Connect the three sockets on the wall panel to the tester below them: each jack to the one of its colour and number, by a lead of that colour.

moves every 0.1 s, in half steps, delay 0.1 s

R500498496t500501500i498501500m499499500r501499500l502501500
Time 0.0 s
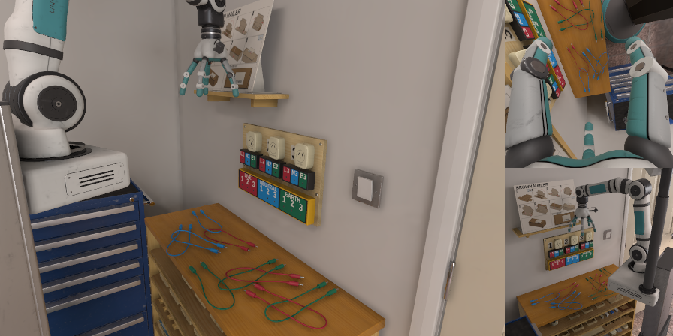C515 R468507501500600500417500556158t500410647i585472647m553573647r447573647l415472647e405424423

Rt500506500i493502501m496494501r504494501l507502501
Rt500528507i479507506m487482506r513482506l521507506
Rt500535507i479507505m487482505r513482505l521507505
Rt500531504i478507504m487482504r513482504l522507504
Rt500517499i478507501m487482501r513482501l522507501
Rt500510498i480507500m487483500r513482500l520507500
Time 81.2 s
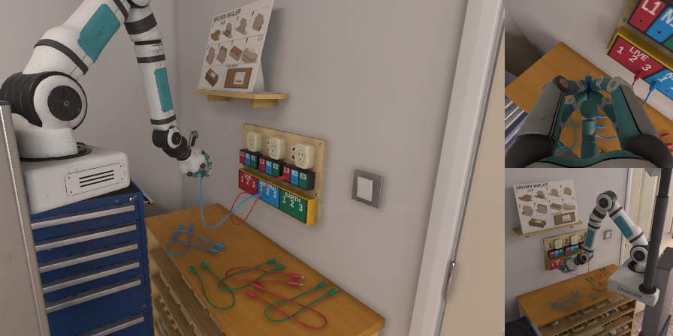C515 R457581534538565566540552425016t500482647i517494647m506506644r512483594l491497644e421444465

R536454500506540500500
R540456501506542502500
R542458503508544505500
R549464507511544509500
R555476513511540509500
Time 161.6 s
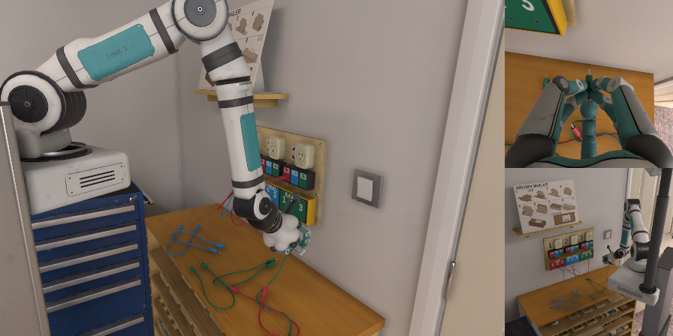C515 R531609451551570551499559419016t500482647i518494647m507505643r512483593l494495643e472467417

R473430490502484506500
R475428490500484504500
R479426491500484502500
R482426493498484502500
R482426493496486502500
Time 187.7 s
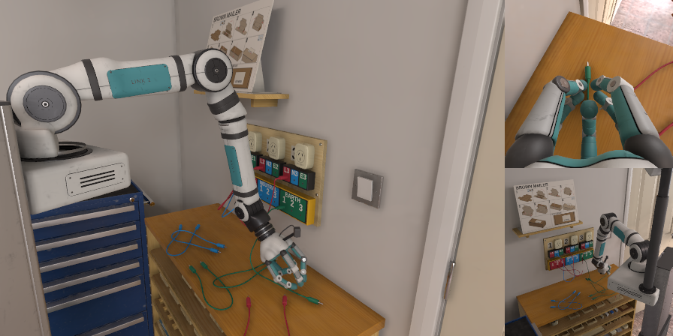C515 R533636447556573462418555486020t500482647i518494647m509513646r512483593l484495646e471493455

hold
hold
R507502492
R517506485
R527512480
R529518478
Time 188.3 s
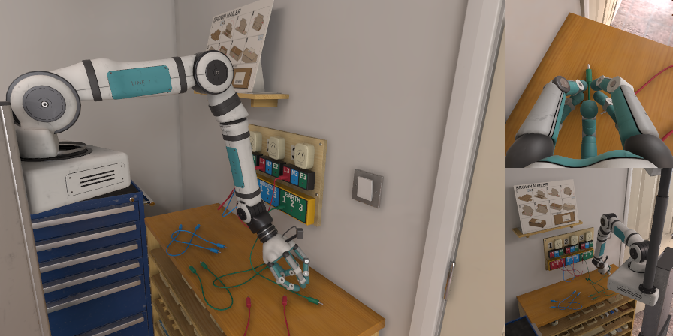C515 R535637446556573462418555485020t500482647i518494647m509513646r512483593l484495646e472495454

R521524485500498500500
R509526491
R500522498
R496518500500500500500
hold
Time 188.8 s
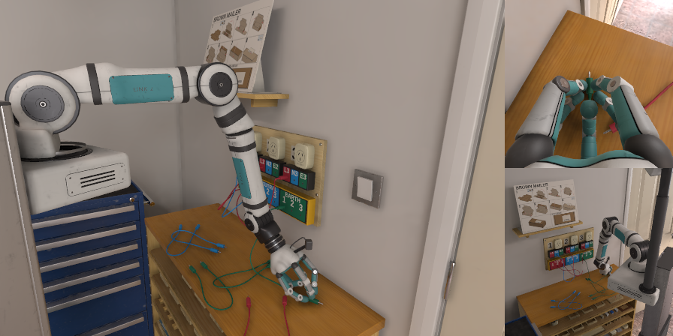C515 R540644443556574462418555485020t500482647i518494647m509513646r512483593l484495646e474502451

R498504498m499502501
Rm498504502l497503502
Rm497506502l496505503
Rm491496499l507507499
Rm486487489l517509489
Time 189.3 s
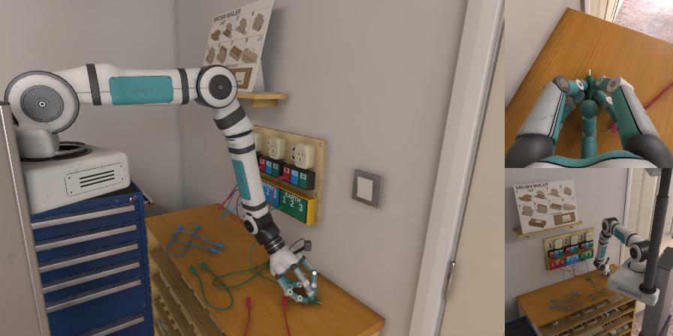C515 R540644443556573462418555485020t500482647i518494647m510512647r512483593l486494647e474503452

Rl515508489
Rm492495493l508506493
Rm492496495l506507495
hold
hold
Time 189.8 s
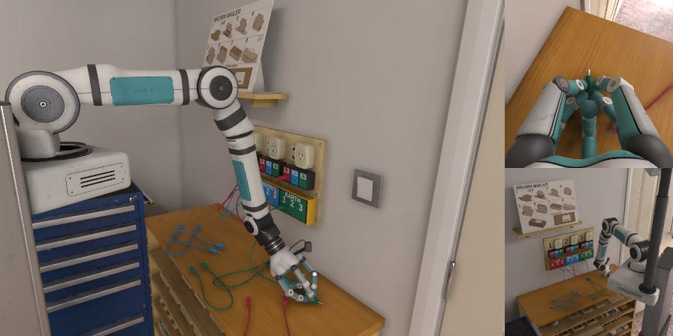C515 R540645443556574462418555485016t500482647i518494647m505507644r512483593l492497644e474503451

Rm493495495l506506495
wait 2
R498496498
R498494498
R500490500
R500486500
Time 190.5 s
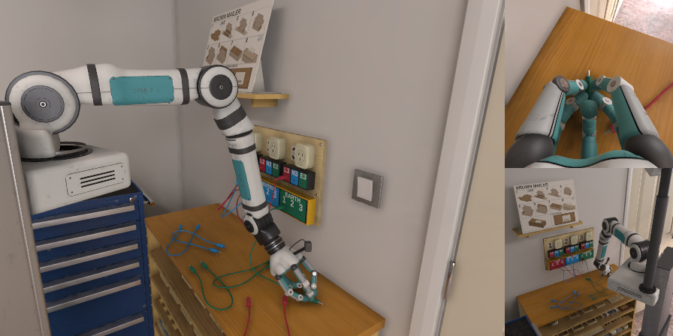C515 R540645443556574462418555485016t500482647i518494647m505507644r512483593l491498644e474502451

R498480498
R498476498
R498472500
R498474500
R498482498
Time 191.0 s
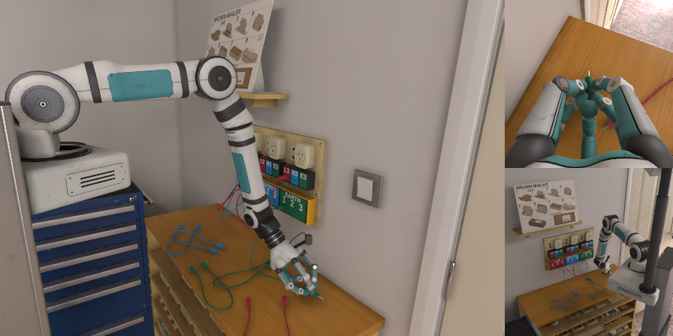C515 R540638443556574462418555485016t500482647i518494647m505508644r512483593l491498644e474496451

hold
hold
hold
R494496496
R490492495
R485488491
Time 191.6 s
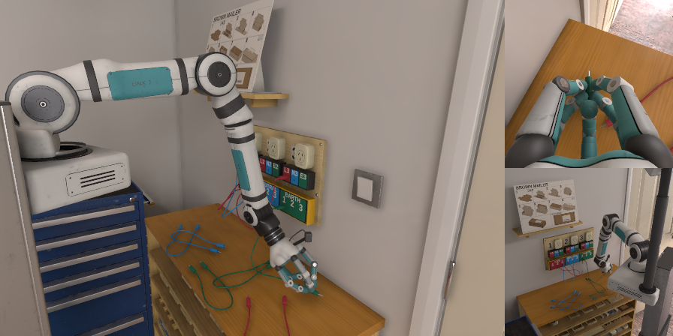C515 R539637443556574462418555485016t500482647i518494647m505508644r512483593l491498644e473495451

R481486487
R475478482
R471468482
R473462484
R481458487
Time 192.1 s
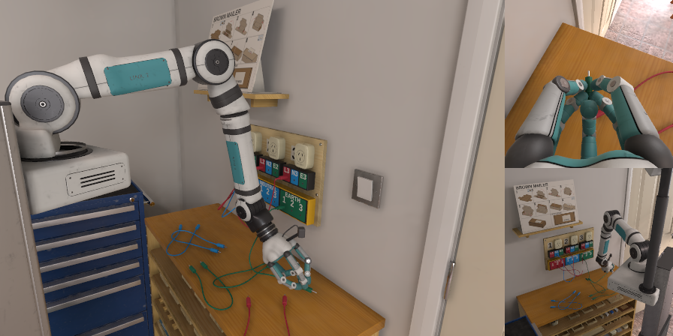C515 R533631439556574462418555485016t500482647i518494647m505508644r512483593l491498644e472489450

R488460493
R492466499
R490464505498498502500
R483460511498496502500
R469452520498492502500
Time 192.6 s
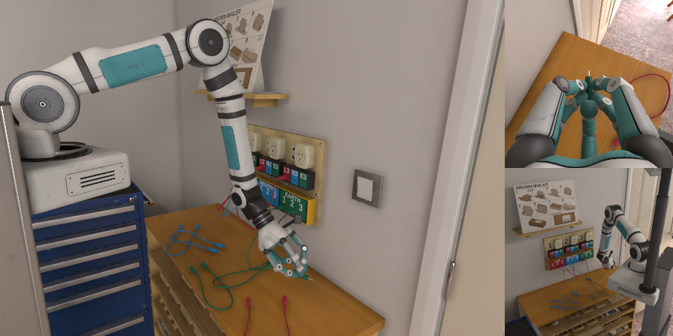C515 R530621439556574462418554483016t500482647i518494647m505508644r512483593l491498644e469478449

R456446529498486504500
R444440538498482506500
R435438544496480506500
R429440549496478504500
R429442549498476504500
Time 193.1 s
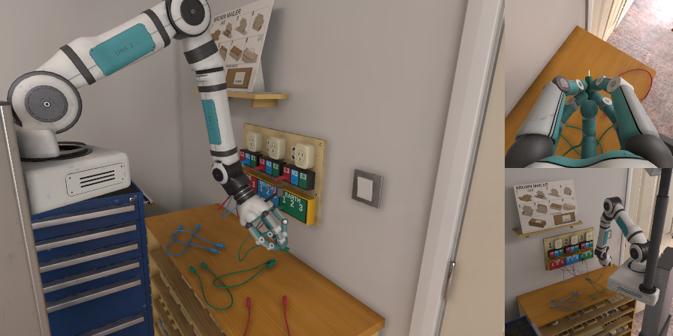C515 R516606449558575470419550469016t500482647i518494647m505508644r512483593l491498644e458462452

R431444550498474504500
R431446552500472502500
R436446558502472502500
R440446562502470500500
R444448568502470500500
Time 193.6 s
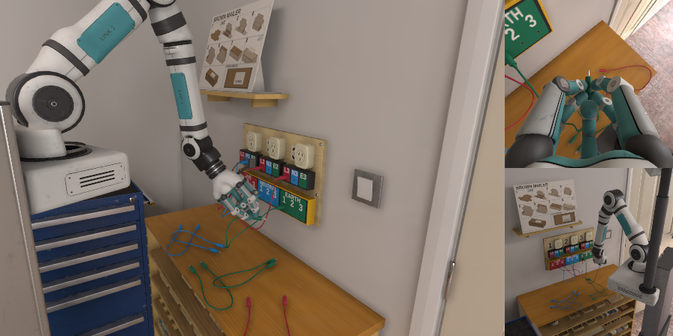C515 R497591465563576485429549449016t500482647i518494647m505508644r512483593l491498644e439446453

R450452571502468500500
R459454577504468498500
R465454580506468498500
R471456584506468498500
R475460588506468496500
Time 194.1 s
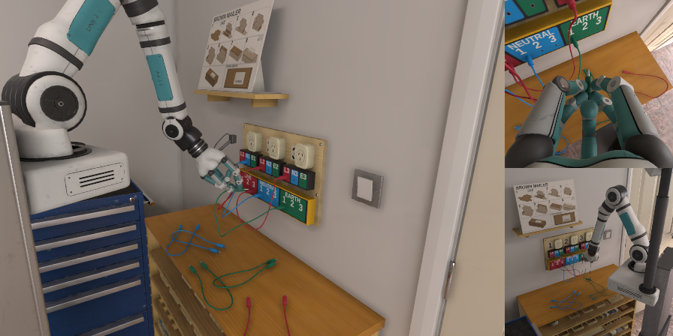C515 R485578487566575507448552432016t500482647i518494647m505507644r512483593l491498644e423437451

R482462591506468496500
R488464591506470496500
R490466591504472496500
R492468591504472496500
R501478584504476496500
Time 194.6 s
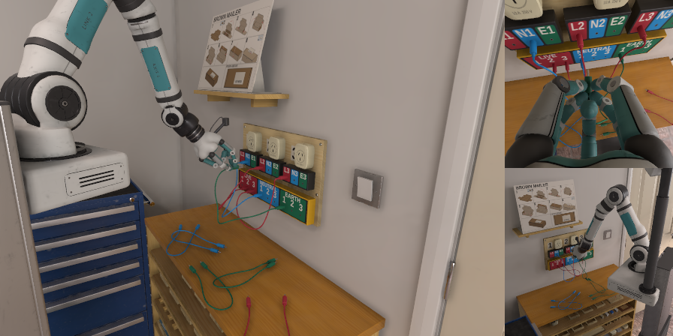C515 R480567516563571530474556422016t500482647i518494647m505507644r512483593l491498644e416435451

R513492575504480496500
R524510559504486498500
R531520540502492498500
R530520524
R521514513
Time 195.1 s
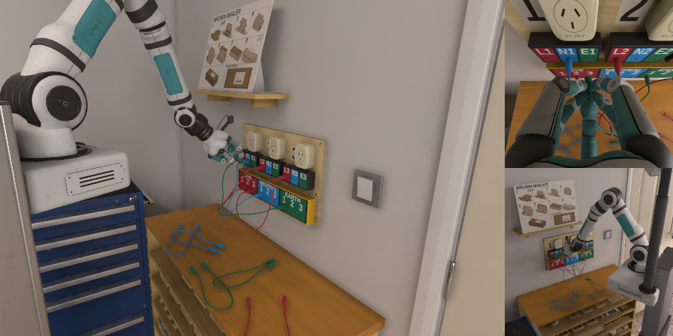C515 R485569531561569538484558420016t500482647i518494647m505507644r512483593l491498644e420440458

R512508505502500500500
R508506499
hold
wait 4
R502498496
hold
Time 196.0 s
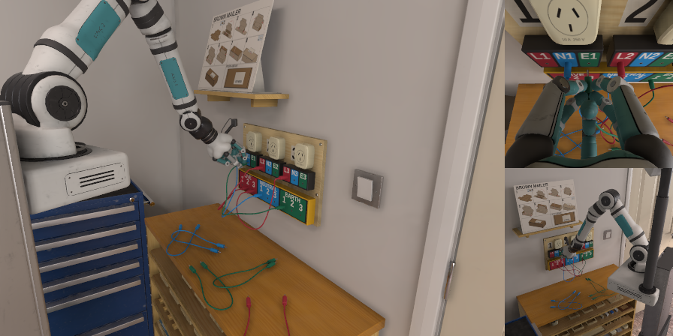C515 R488572533561569539484558420016t500482647i518494647m505507644r512483593l491498644e423442461

hold
hold
R506500498498502504500
R510502501497504508500
R512502503497504508500
R510500503496502506500
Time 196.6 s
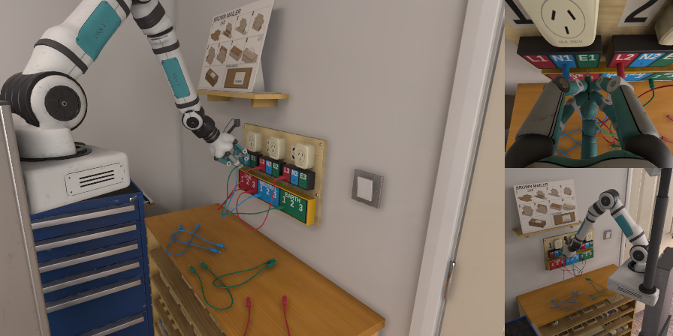C515 R489572534559572536481556420016t500482647i518494647m505507644r512483593l491498644e424443461

R510498503
R510498503
R510498503
R510496501
R508494501
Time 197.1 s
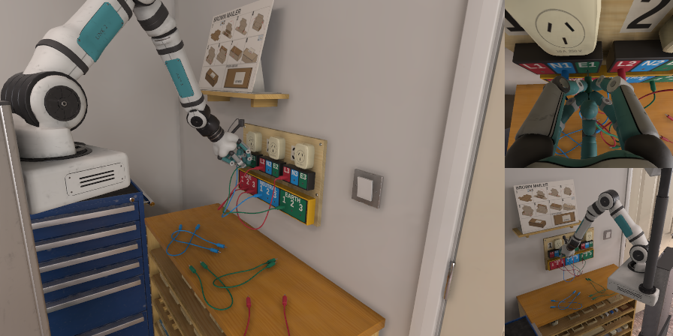C515 R492573535558574535479555419016t500482647i518494647m505507644r512483593l491498644e425444462

R506494502
R506496502
hold
hold
hold
hold
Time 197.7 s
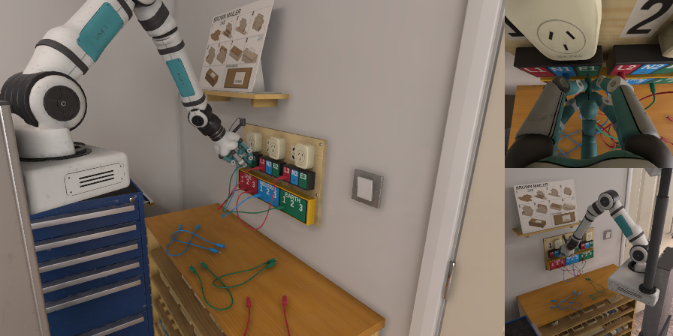C515 R493572536558574535479555419016t500482647i518494647m504509644r512483593l490500644e425444462

R508494501
R514492505
R516492507
R519492509
R523490509
R525490510l510500495
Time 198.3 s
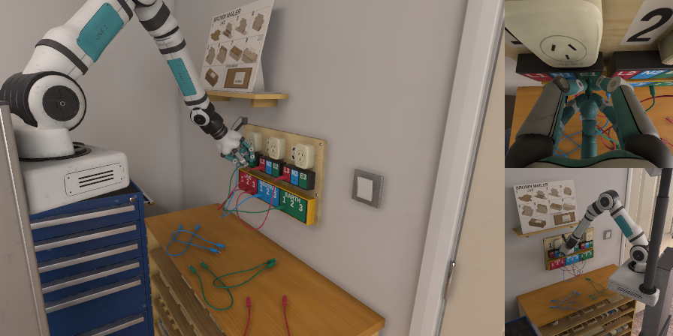C515 R495571537558574535479554419018t500482647i518494647m502512644r512483593l488503644e426445462

R525492512m498488494l511498495
R527492512
R525494512m498487495l512497495
R523498511
R512502505
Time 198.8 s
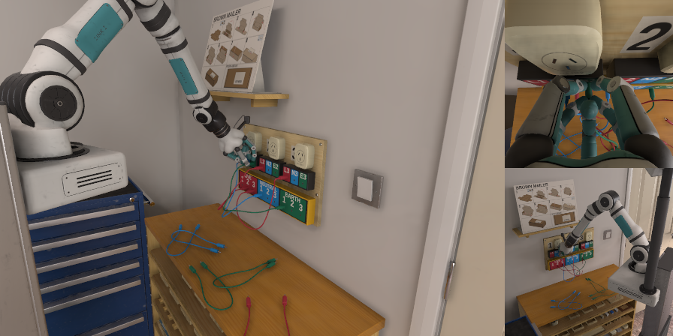C515 R496570538557575535479554418020t500482647i518494647m499516645r512483593l485507644e427445462

R504504498
R498504496
R494502494
hold
R500498496m495492495l509503495
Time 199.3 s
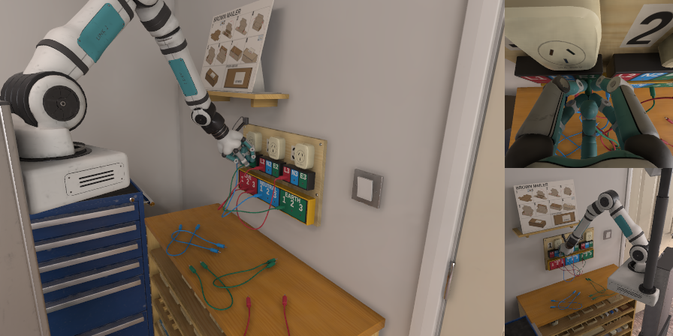C515 R495571537558574535479554419017t500482647i517494647m502510645r512483593l488501644e426445462

Rm494493495l508504495
hold
Rm504506500l494498500
Rm506507500l491497500
Rm506507500
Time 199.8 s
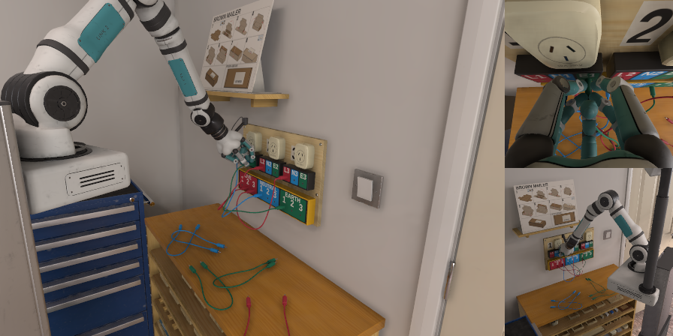C515 R495571537558574535479555419017t500482647i517494647m503510644r512483593l488501644e426444462

Rm506505501l495496501
Rm503500502l501497502
Rm501498502l503498502
Rl504499501
Rm499498501
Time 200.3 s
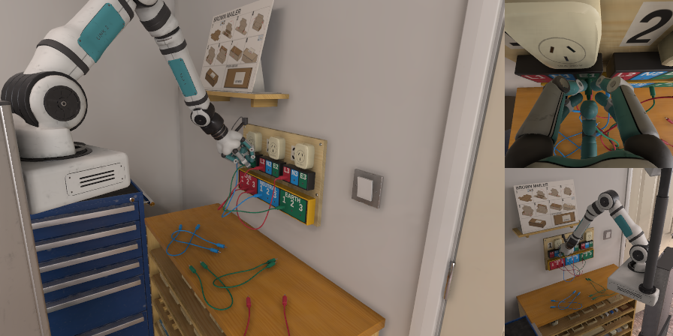C515 R495571537558574535479555419022t500482647i517494647m510516646r512483593l482496646e426444462

hold
Rm500499500
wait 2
R496494494
R491488491
R483480487
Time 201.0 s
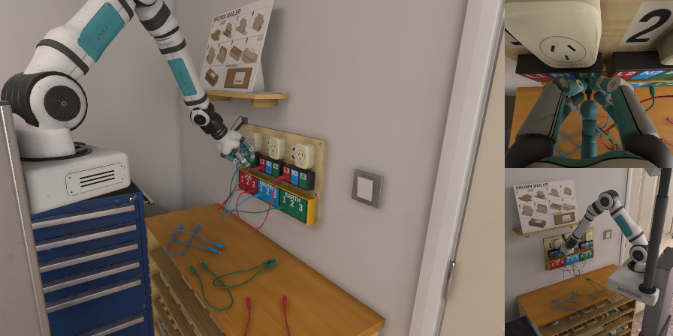C515 R494570537558574535479555419021t500482647i517494647m509514647r512483593l484495646e425443461

R477474481498502502500
R469468478496502504500
R464462476494500504500
R468462476492500506500
R472468476493500510500
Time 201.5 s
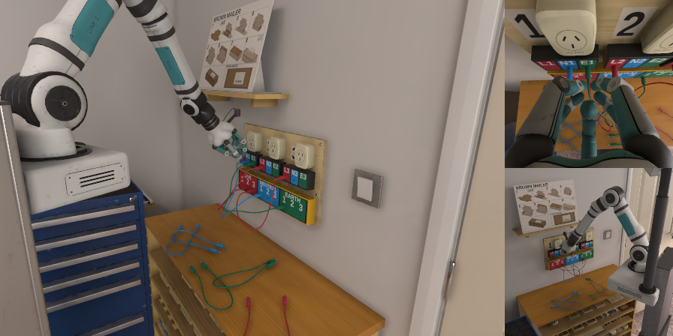C515 R486562531556577531477551417021t500482647i517494647m510514647r512483593l484495646e419436453

R476478475493496512500
R480486469493492514500
R483498455495482514500
R486512441497474512500
R490526429499468508500
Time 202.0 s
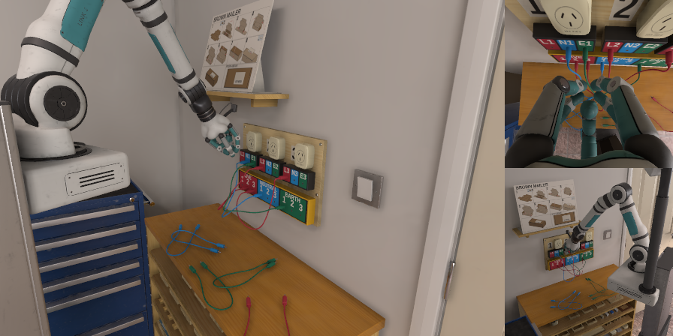C515 R480559523544584532480544412021t500482647i517494647m510514647r512483593l484495646e416432446

R489534421500464506500
R490534431500468504500
R495526448502478502500
R497524458504486500500
R497524460504486500500
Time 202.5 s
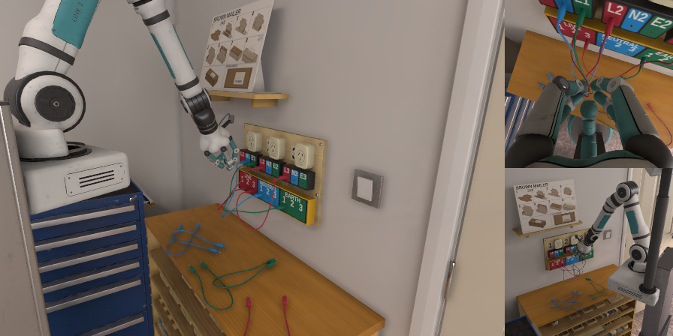C515 R478568506530585544503545411021t500482647i517494647m510514647r512483593l484495646e420430437

R497526454504484500500
R504542436506482498500
R517562417508482498500
R533578414510486495500
R547586421510492495500
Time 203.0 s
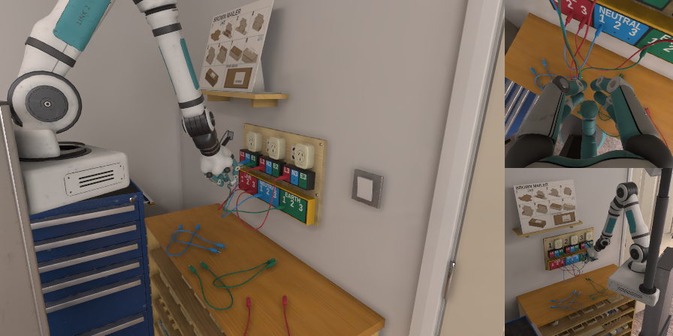C515 R480580490524582552517549415021t500482647i517494647m510514647r512483593l484495646e430433436

R562588434508500494500
R569588446506504494500
R569586454505504492500
R568582460505504492500
R554576467503504492500
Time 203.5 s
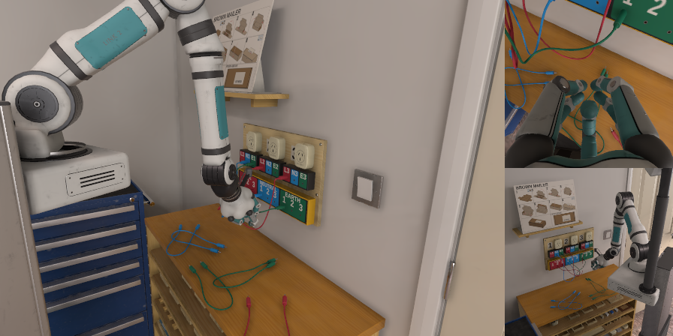C515 R498604475529576558520554418021t500482647i517494647m510514647r512483593l484495646e460454433

R541568475503502492500
R525560486502502494500
R514552493
R506542498
R502538500
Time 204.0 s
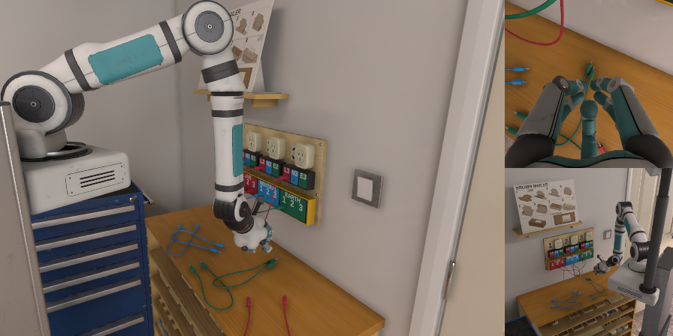C515 R507622471533574559521555419021t500482647i517494647m510514647r512483593l484495646e474473430

R504542502500500498500
R506548506
R510544507
R512534507
R510520505
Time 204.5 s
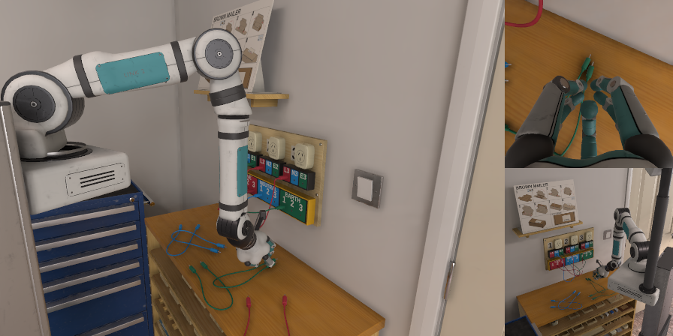C515 R510634472534573559522555419021t500482647i517494647m510514647r512483593l484495646e478486432

R506508504
R502502502
hold
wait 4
R496498500
hold
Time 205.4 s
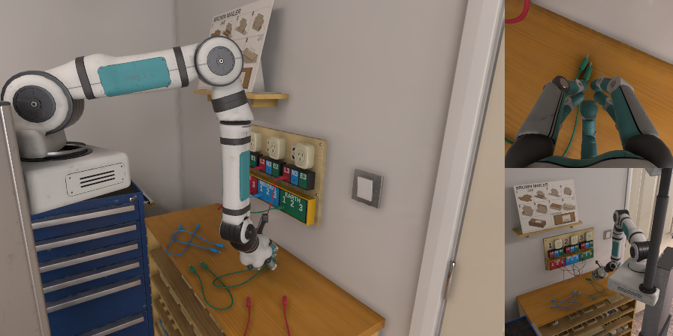C515 R511636473534574559522555419021t500482647i517494647m510514647r512483593l484495646e479489433

R496498500
hold
hold
R501500510500504500500
R505504520500508500500
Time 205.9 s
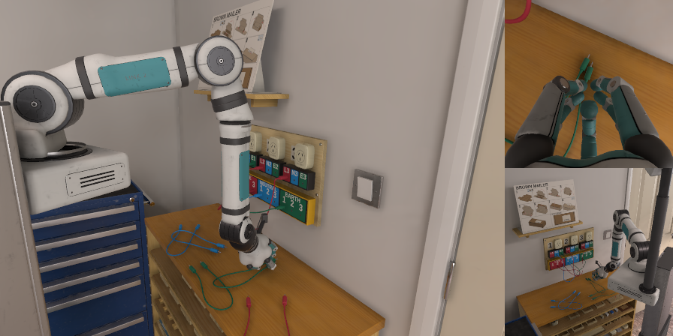C515 R511637474534574558520555419021t500482647i517494647m510514647r512483593l484495646e478489434

R508512532500512500500
R510516537500514500500
R506522528500510498500
R503526512500506498500
R500524502
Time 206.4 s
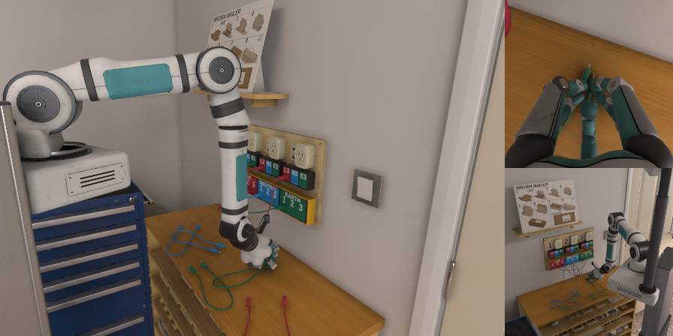C515 R513642481540574555513555417021t500482647i517494647m510514647r512483593l484495646e477493442

R498518498
R496508496
R498504498l499501501
Rm498501501
Rm497503501
Rm497502501l509506498
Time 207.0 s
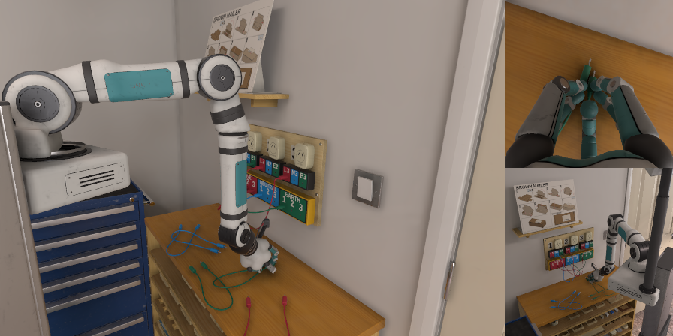C515 R513644481540573555513555417020t500482647i517494647m511512646r512483593l487493646e477497443

Rm492493498l516508490
Rm487486489l517507489
Rl517506487
Rl516507486
R498498498m490492491
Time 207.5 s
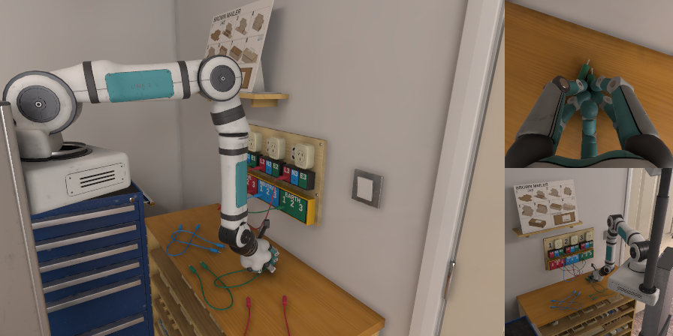C515 R513645481540574555513555417016t500482647i517494647m508506645r512483593l496497642e477498443

Rl514508487
Ri499501500
hold
hold
R498496498
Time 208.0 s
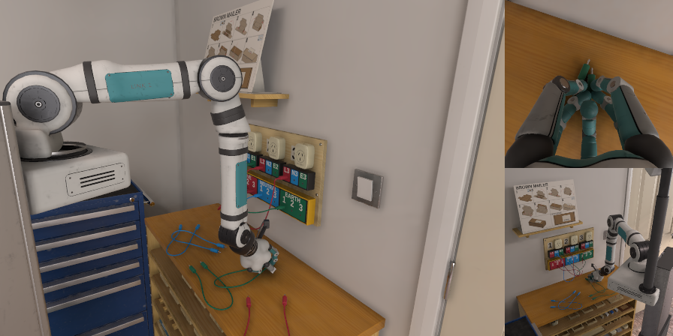C515 R513645481540573555513555417017t500482647i518494647m509507644r512483593l497497641e477498443

R498492498
R500490500
R498488500
R498482498
R498476498
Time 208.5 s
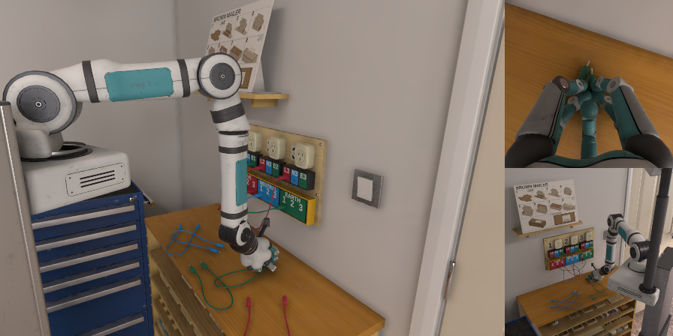C515 R513643481540573555513555417017t500482647i517495647m509507644r512483593l497497641e477496443

R500472498
R498474500
R498482500
hold
hold
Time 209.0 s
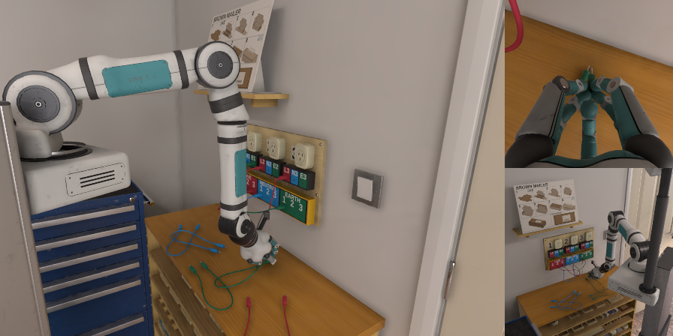C515 R513638481540574555513555417017t500482647i517495647m509507644r512483593l497497641e476490442

hold
Ri500500499m486488488l514507488
Rl515507487
hold
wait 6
R494496494
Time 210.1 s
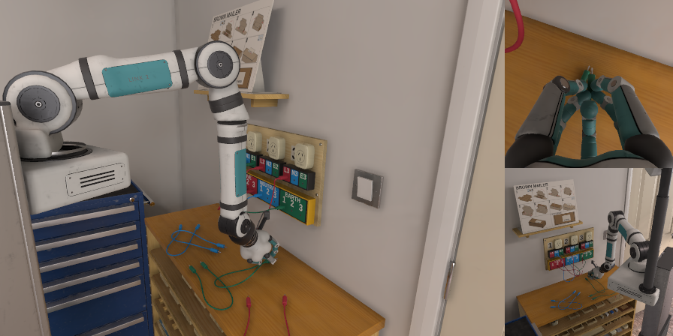C515 R513638481540573555513555417017t500482647i518494646m509507644r512483593l497497641e476490442

R485492489
R473488484
R465482478
R458476475
R458470475
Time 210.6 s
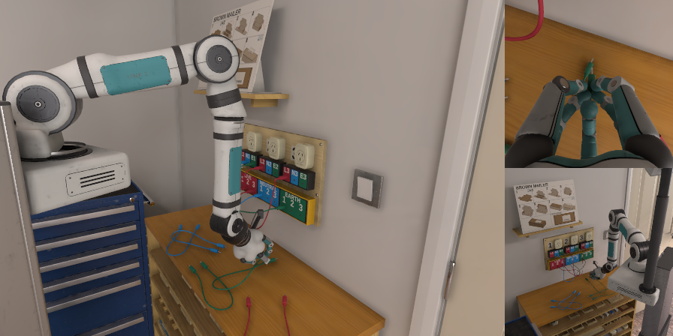C515 R506634477540573555513555417017t500482647i518494646m509506644r512483593l497497641e476486440

R467462480
R477456485
R487458491
R492460495500500502500
R489458491498496504500
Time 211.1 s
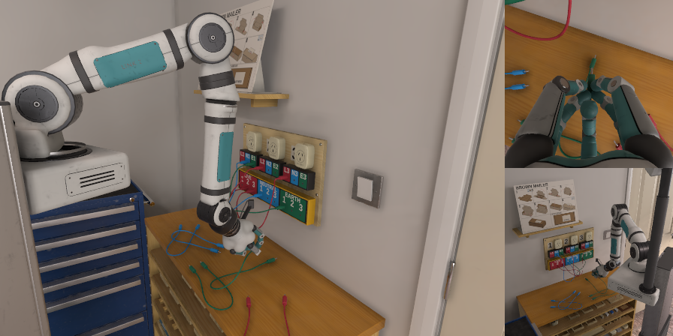C515 R500623473540574555512555417017t500482647i518494646m509506644r512483593l497497641e472475438

R487454487496494504500
R483460481494492504500
R479470479494490504500
R479476479494490506500
R477476481495490508500
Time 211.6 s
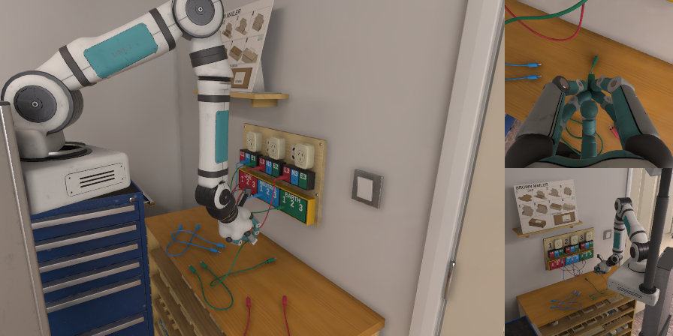C515 R496614469533577554516552416017t500482647i518494646m509506644r512483593l497497641e468465433

R475468486497490510500
R471458488499488514500
R469448492499488516500
R470444498497488518500
R472442504495488518500
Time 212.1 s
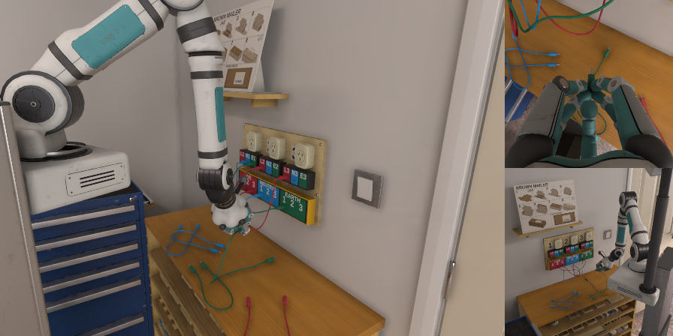C515 R489604466518582554519551416017t500482647i518494646m509506644r512483593l497497641e461454428

R474442506493488514500
R474444508491486511500
R473444510487484509500
R473442512484486503500
R473442510482486499500
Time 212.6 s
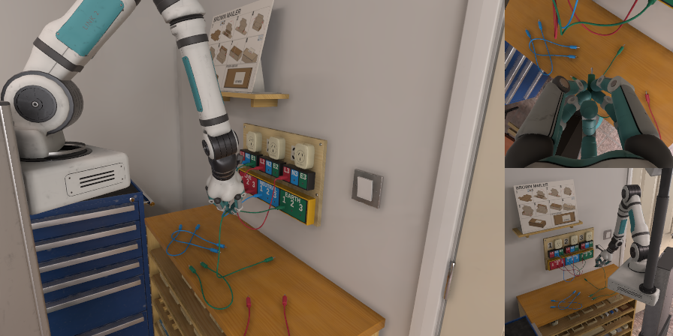C515 R481588468502588547525545414017t500482647i518494646m509506644r512483593l497497641e446440427

R473436510482486497500
R475428512486486493500
R475422512489488491500
R479418509494490492500
R484416507498492494500
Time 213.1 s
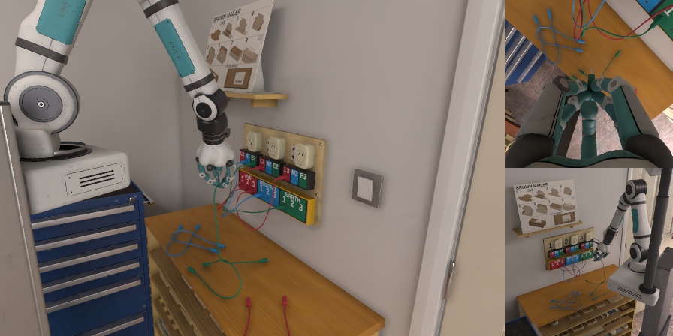C515 R475569471504594535537531413017t500482647i518494646m509506644r512483593l497497641e423428425

R490416507500494494500
R494416506502494496500
R497416508504494500500
R499414508506496500500
R502416506506496500500
